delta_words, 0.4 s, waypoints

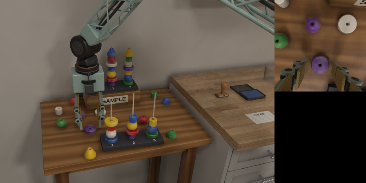R -168 674 963, 1 100 0, 97 -1 25, 64. Base. Camera 720, 2 47 88, 100 -5 0

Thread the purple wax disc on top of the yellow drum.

R down 15 tipaway 0 B500500500
